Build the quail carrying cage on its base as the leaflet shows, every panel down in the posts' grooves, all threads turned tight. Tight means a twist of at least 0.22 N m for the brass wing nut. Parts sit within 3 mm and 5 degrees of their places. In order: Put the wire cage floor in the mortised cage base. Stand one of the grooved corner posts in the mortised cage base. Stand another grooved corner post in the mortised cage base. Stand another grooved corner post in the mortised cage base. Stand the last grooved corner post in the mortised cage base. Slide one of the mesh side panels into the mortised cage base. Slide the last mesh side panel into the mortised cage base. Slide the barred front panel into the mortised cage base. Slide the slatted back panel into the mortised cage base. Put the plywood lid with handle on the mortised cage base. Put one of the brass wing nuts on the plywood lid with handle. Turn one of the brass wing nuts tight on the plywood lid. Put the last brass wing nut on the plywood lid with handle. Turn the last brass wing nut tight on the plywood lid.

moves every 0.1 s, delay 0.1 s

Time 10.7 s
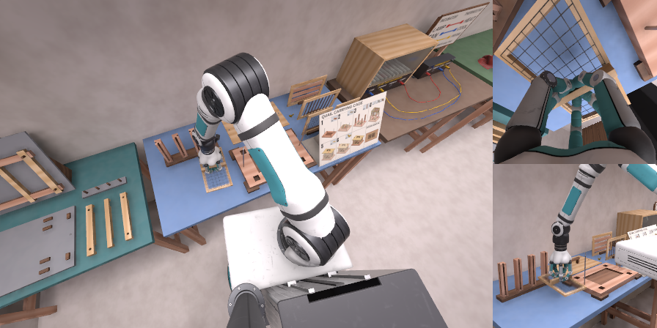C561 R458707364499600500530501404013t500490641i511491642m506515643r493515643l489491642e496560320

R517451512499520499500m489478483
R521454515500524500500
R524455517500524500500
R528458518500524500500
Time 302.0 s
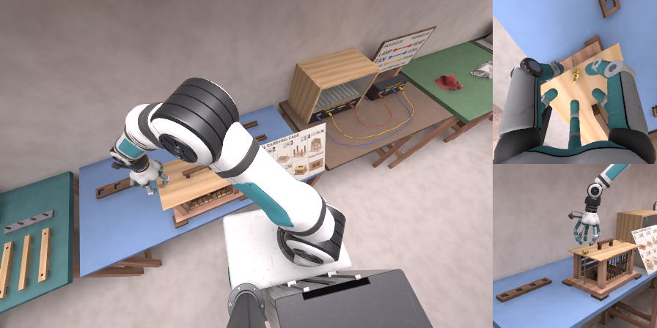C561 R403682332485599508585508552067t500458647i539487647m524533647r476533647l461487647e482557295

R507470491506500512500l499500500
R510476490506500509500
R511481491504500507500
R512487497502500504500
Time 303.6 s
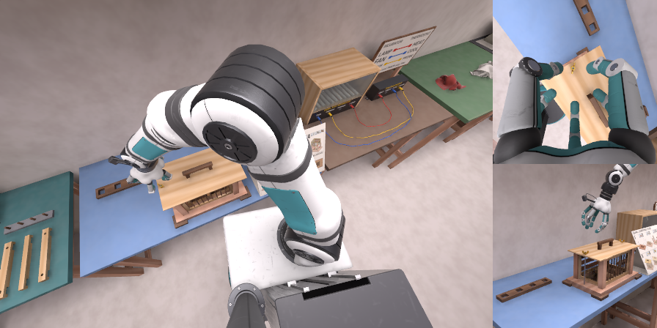C561 R409666328468593519583518553070t500457647i541487647m525534647r475535647l459487647e500541286

done
